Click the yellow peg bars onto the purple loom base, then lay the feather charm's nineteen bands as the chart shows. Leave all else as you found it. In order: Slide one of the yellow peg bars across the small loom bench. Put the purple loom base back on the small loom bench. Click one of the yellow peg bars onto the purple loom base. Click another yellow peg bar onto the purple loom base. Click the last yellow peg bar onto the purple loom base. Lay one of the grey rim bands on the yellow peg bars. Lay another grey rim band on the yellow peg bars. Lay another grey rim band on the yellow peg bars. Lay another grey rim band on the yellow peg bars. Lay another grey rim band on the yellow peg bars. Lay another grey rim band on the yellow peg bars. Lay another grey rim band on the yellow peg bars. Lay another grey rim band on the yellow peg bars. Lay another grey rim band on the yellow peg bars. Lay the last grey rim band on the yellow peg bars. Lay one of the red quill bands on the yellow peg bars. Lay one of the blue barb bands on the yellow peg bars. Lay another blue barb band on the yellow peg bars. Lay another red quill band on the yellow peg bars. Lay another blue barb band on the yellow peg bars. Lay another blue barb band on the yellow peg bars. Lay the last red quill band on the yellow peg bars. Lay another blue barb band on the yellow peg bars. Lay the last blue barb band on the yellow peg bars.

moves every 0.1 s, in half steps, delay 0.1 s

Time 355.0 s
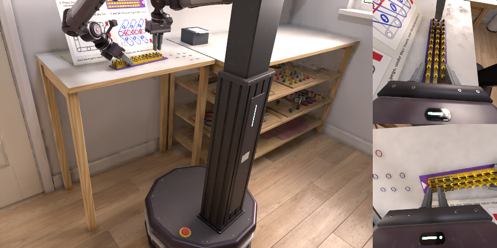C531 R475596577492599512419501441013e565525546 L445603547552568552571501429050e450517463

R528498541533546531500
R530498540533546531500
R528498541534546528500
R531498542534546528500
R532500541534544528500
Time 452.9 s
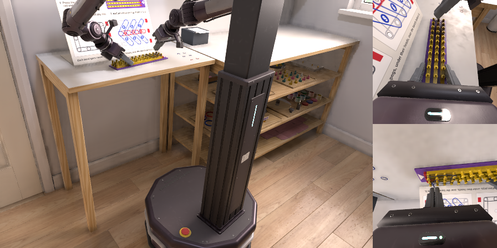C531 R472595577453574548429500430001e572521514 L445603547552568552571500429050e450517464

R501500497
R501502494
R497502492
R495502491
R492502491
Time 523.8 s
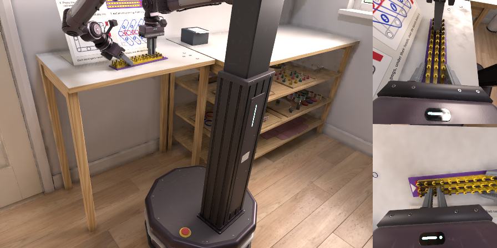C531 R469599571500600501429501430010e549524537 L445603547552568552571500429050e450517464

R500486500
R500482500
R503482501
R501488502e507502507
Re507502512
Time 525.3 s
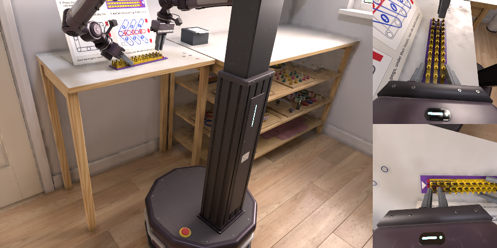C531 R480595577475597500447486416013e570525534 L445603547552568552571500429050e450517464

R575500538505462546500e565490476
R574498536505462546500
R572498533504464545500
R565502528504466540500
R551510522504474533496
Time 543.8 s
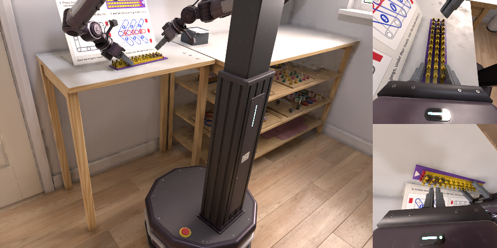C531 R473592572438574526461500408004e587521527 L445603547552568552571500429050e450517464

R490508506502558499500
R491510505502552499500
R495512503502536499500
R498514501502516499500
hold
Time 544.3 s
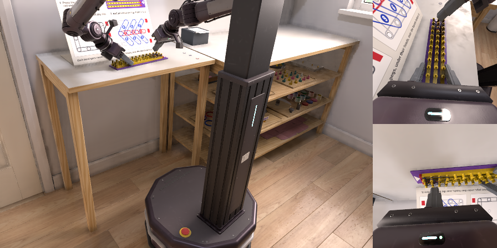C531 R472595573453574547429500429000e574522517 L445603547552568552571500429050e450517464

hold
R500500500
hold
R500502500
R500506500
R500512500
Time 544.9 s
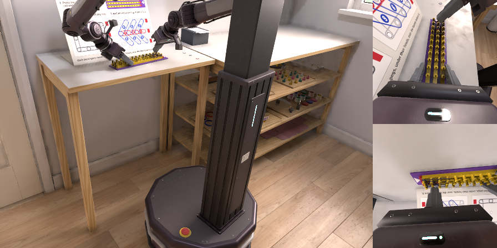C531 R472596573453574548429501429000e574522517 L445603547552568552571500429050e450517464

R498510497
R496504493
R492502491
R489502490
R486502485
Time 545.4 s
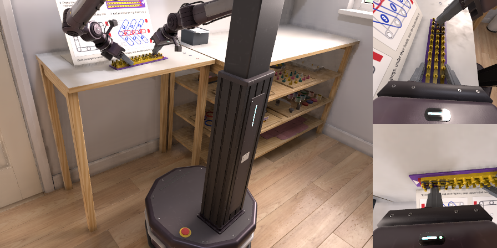C531 R471598572454574549429501430000e572522517 L445603547552568552571500429050e450517464

R484502482
R489502486
R492506486
R495506491
R500506496
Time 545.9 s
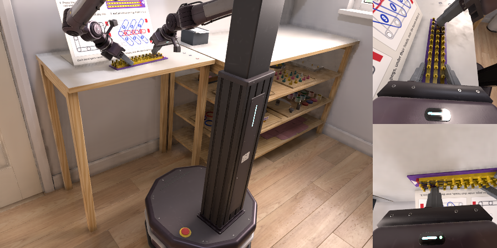C531 R470598571454574549428501430000e572522517 L445603547552568552571500429050e450517464

R504506502
R508504505
R509500506
R508494505
R507490503
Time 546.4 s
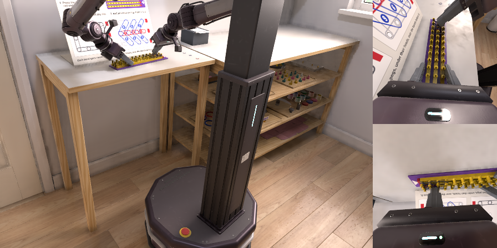C531 R471597572453574548429500429000e574522517 L445603547552568552571500429050e450517464

R501488497
R497488495
R497488495
R499488494
R499488494
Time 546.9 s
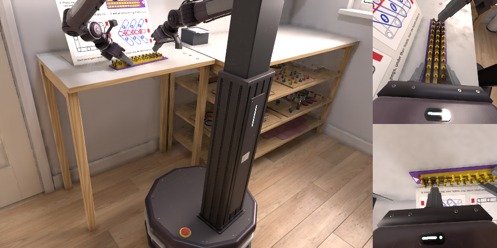C531 R471594571453574548429501429000e574522516 L445603547552568552571500429050e450517464

R498492497
hold
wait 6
R503506505
R504512510
R505514511
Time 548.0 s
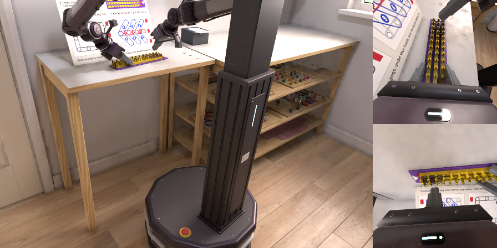C531 R472594571453574548429501429000e574522516 L445603547552568552571500429050e450517464

R505514511
R503512508
R502510503
R501508502
R502508499
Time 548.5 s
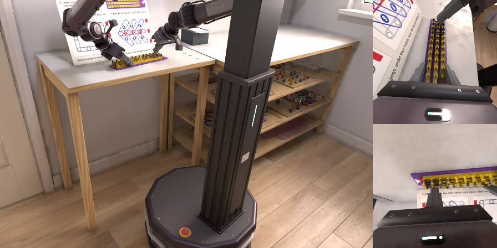C531 R472597573453574548429500429000e574522517 L445603547552568552571500429050e450517464

hold
R499502498
R495500496
R494500494
R491500494
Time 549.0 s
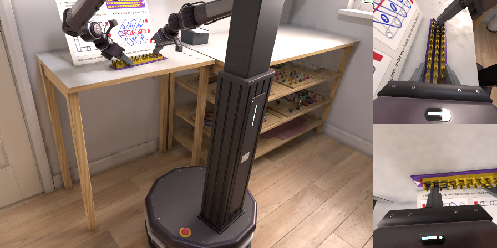C531 R472598572453574548429501430000e573522517 L445603547552568552571500429050e450517464

R490498492498500501500
R489498490
R489500490
R489500490
R488498488
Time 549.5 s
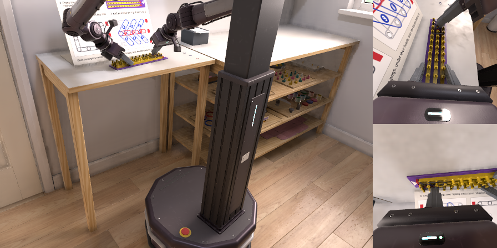C531 R470598571454575548429501430000e572522516 L445603547552568552571500429050e450517464

hold
hold
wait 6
R496500498
R499502498
hold
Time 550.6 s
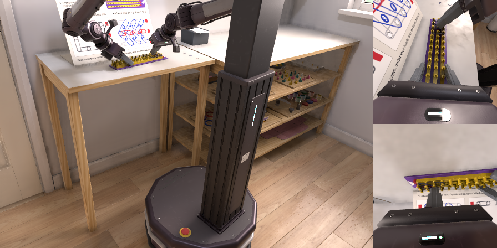C531 R469598570453575548429500430000e571522516 L445603547552568552571500429050e450517464

hold
R501502502
R503502505
R507502507
R508500509
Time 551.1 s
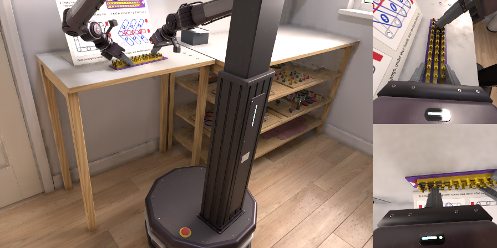C531 R470598571453575547429500430000e572522517 L445603547552568552571500429050e450517464

R505500509
R505500509
R507494507
R506488506
R502484499
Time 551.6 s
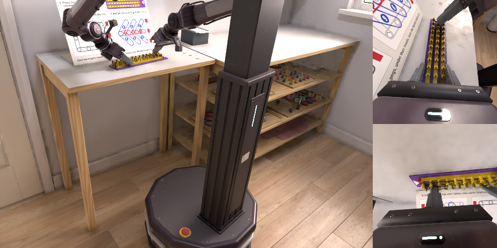C531 R472597572453574547429500430000e574522517 L445603547552568552571500429050e450517464

R499484494
R497482492
R497482492
hold
R499498498
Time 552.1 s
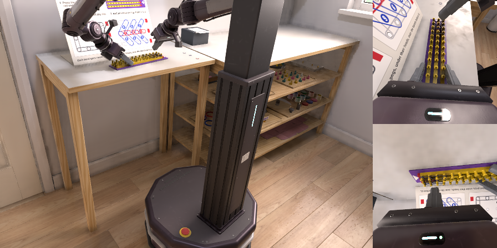C531 R471593571453575547429500430000e575522516 L445603547552568552571500429050e450517464

hold
hold
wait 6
Re507504519
Re514508541
R501500502e516508553
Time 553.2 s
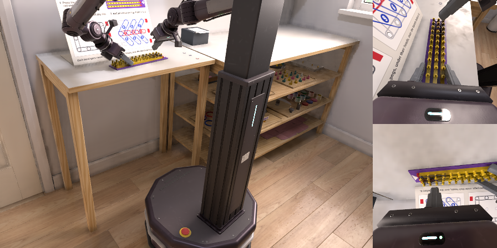C531 R471593570453574547429500430000e576523520 L445603547552568552571500429050e450517464

Re513508555
R501500502497502495514e500506542
R498502501491504482500e477506519
R497502499483506468500
R496502498476508454500e416510524
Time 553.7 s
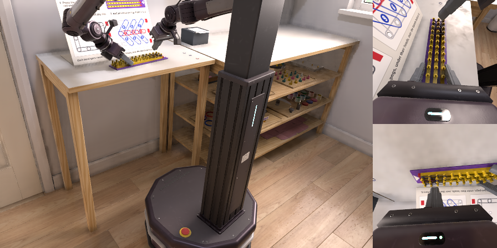C531 R471593571464583543427504431013e572525529 L445603547552568552571500429050e450517464

R495504496471508445500e392506553
R495506496469508442500
R498510497471506445500
R499510498477504455500
R500510500486502469500
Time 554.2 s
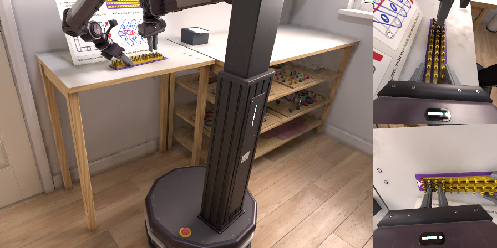C531 R470595570512597521430523432014e543522543 L445603547552568552571500429050e450517463

R500510500
R502508499
hold
hold
hold
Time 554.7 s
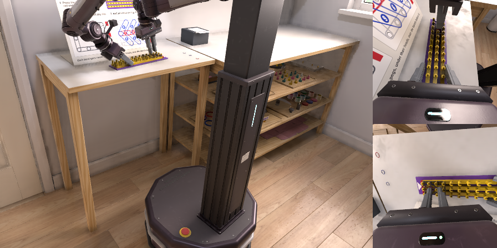C531 R470597570517597518431525432014e539521543 L445603547552568552571500429050e450517464

hold
hold
R501500502
hold
hold
hold
R503500501500500500496
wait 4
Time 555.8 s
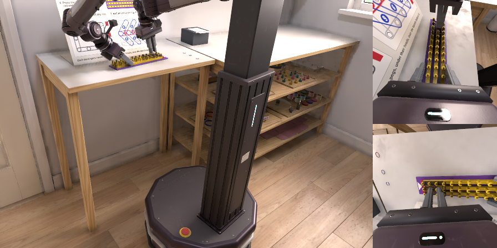C531 R470597570517597518431525432010e540521543 L445603547552568552571500429050e450517464

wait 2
Re509502511
Re515504517
R501500502e516504514
Re512502512
R500504500
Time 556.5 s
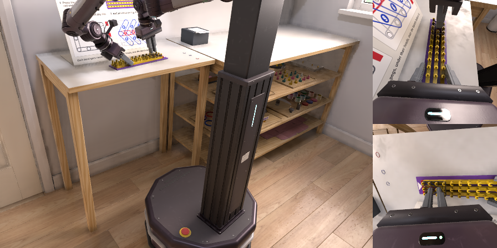C531 R470597570518597518431525432010e543522546 L445603547552568552571500429050e450517463

R500506500
R500506500
R500504500
R498502497
R495502496495500503500
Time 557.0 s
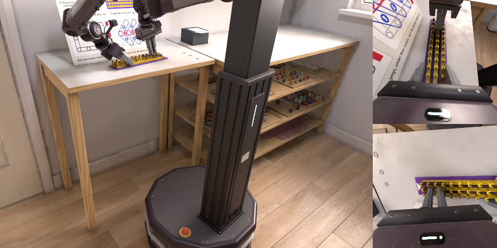C531 R470598570517597518431525432010e543522545 L445603547552568552571500429050e450517464

R496502498485500514500
R499504498478500521500
R500504500479500523500
R501504502483500518500
R503506501490500511500
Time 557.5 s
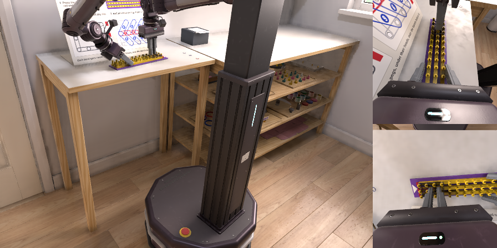C531 R470599570502600501429502430010e548524535 L445603547552568552571500429050e450517464

R501506502
R503508501
R501508502
R503508501
R503508501
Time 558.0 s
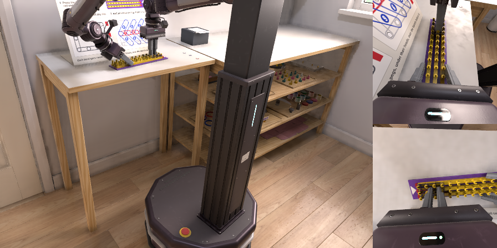C531 R470601570500600500429500430010e548524534 L445603547552568552571500429050e450517464

hold
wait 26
R503502501
R503498501
R503496501
R501494502
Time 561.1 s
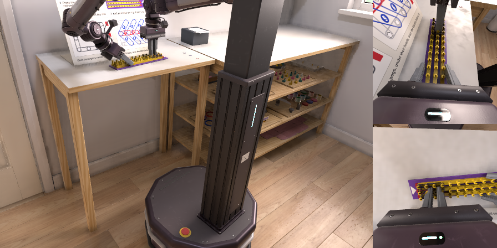C531 R470600570500600500429500430010e548524534 L445603547552568552571500429050e450517464

R501494502
R500492500
R500488500
R501484502
R501482502
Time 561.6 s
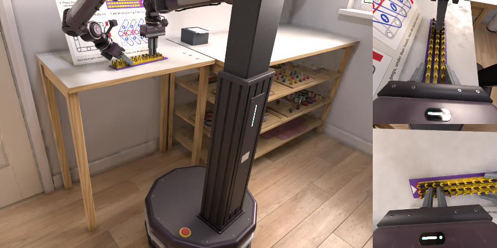C531 R470598570500600500429500430010e549524534 L445603547552568552571500429050e450517464

R502482499
R500488500e513502513
Re515502517
Re514502515
R500500500
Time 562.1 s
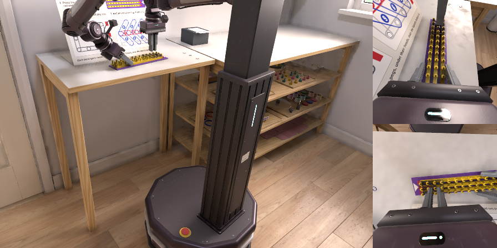C531 R470595570500600500429500430010e552525538 L445603547552568552571500429050e450517464

Re507502512
hold
Re505500516
hold
R504500502500498500504e503500517
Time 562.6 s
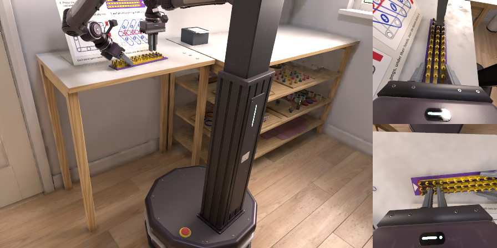C531 R470595570500600500429500430010e554525541 L445603547552568552571500429050e450517464

R519502505500494507500e529504505
R542502514502486518500e563506487
R571502520503476531500e597502463
R592500528504468540500e616492447
R602500531504464545500e613482454
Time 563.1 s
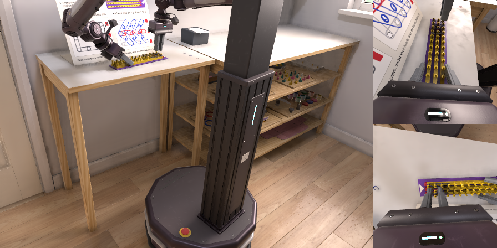C531 R481595573483598501440490420014e574525535 L445603547552568552571500429050e450517463

R602500531504464545500e601476470
R602498529504464545500
R601498527504464545500
R597500524505464542500
R588504521503468538495
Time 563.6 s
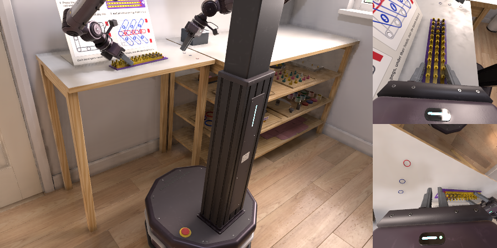C531 R509595581445583492478477405014e598517533 L445603547552568552571500429050e450517464

R560514517502480527500
R530526510502490515500
R510528501
R502522499
R499512498500500500500
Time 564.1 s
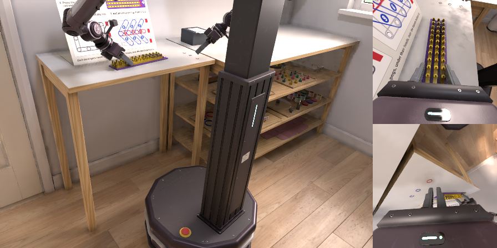C531 R521600583432572485496476403008e602515538 L445603547552568552571500429050e450517464

R497504499
hold
hold
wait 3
R498500497
hold
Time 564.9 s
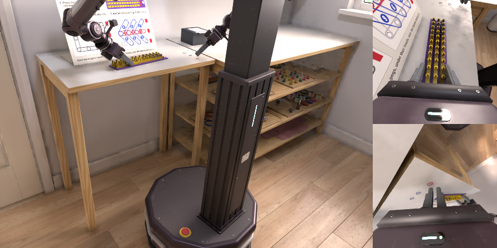C531 R521601583432572485496476403008e601515538 L445603547552568552571500429050e450517464

hold
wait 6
R500504500
R500510500
R497510499
R497508499
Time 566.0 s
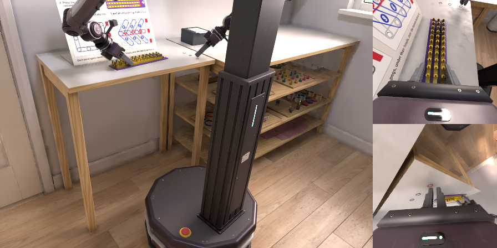C531 R521603583432572485496477403008e601516539 L445603547552568552571500429050e450517464

R500506500506500499500
R500504504516500499500
R500504500523500500500
R500504500525500499500
R499504498522500498500
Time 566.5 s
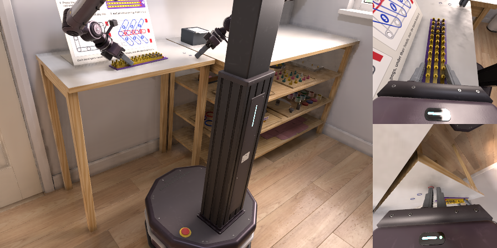C531 R521604584433574496496491400008e602514533 L445603547552568552571500429050e450517464

R499502498518500498500
hold
R500500500503500501500
hold
R500500500500500500497
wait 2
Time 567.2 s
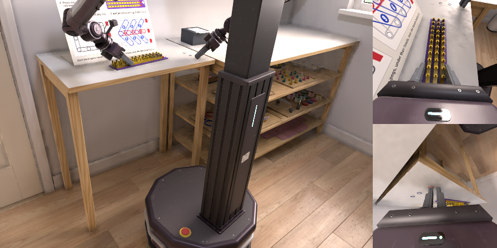C531 R521604584433574502496500400008e603514529 L445603547552568552571500429050e450517464

hold
hold
hold
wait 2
R497484499
R494466499
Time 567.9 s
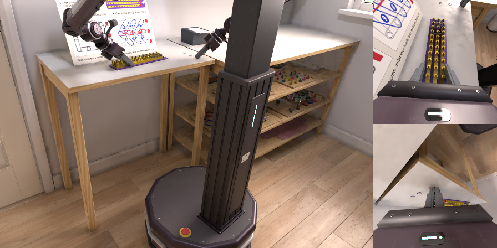C531 R521603584433574502496500400001e604513529 L445603547552568552571500429050e450517464

R476450496502492499500
R453440492500482500500e496504517
R425452492500472500500
R407472490500464500500
R397488489500458500500
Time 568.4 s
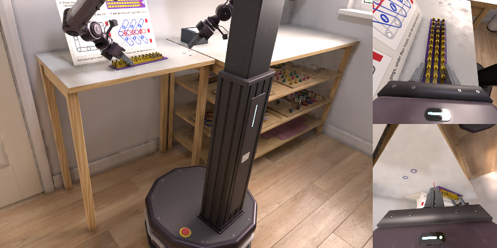C531 R506591582434574489516500401001e600516538 L445603547552568552571500429050e450517464

R394496488500456500500
R396498487499456498500
R394498485499458498500
R394498485500458500500
R397498486500458500500
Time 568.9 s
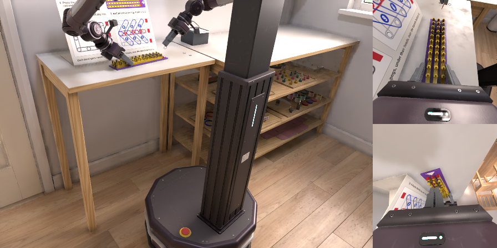C531 R476590578444574463554500416001e573520562 L445603547552568552571500429050e450517464

R410498492500464500500
R428500493500474500500
R455502495500486500500
R477504498
hold
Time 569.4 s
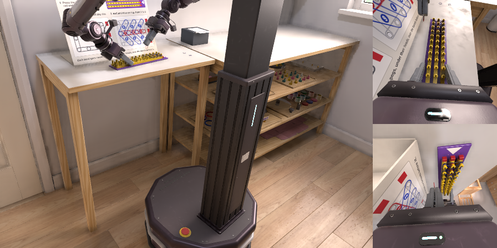C531 R460591577453574452571500429001e551515572 L445603547552568552571500429050e450517463

hold
hold
hold
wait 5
R506502491
R516504483
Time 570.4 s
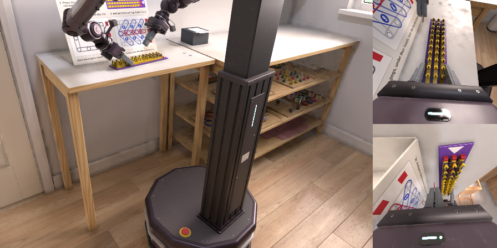C531 R460591577452574453570500429001e551516571 L445603547552568552571500429050e450517463

R519504481
R517504482e517512482
R517504482
R517504482500498500500
R513506487
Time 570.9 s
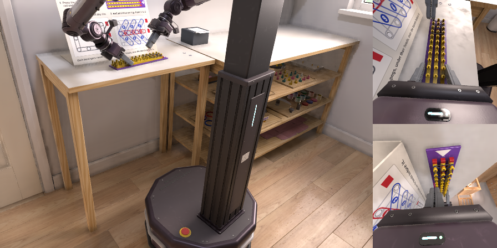C531 R465592572453574453570500429001e557519567 L445603547552568552571500429050e450517463

R509506492
R504506495
R502504499
R500504500
hold
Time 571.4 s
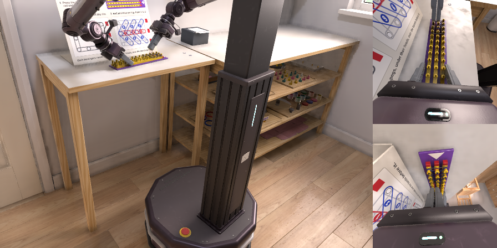C531 R466594570453574452571500430001e558519566 L445603547552568552571500429050e450517463

R499502498
R499502498
R501504497
R503504498
R506502494
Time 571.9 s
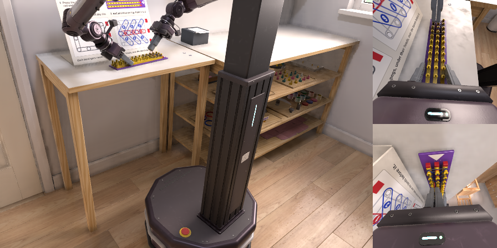C531 R467595570453574452571500430001e558519566 L445603547552568552571500429050e450517463

R507500493
R507502493
R507506493
R507508493
R506508494
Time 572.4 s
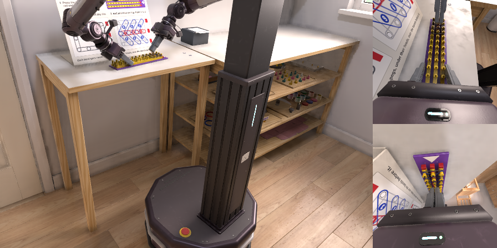C531 R469596568453574452571500430001e561520565 L445603547552568552571500429050e450517463

R500506496
R497504495
R499500498
R506500501
R508500505
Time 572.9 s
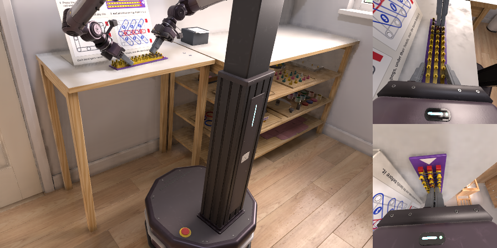C531 R469597567453574452571500430001e561520564 L445603547552568552571500429050e450517463

hold
R499500494
R496500486
R497500488
hold
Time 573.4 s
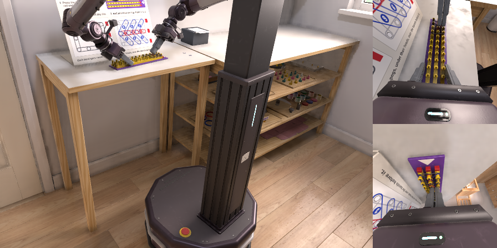C531 R469597566453574452571500430001e562520564 L445603547552568552571500429050e450517463

hold
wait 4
R495502496
R488504496
R483500499
R480494503
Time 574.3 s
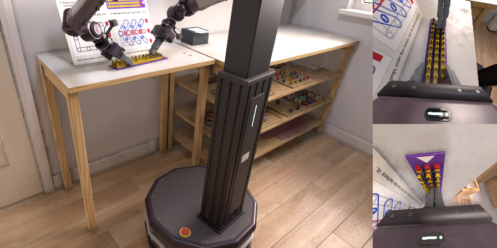C531 R467597566453574452571500430001e560520564 L445603547552568552571500429050e450517463

R482494504
R483496503
R482498497
R481498493
R483500487
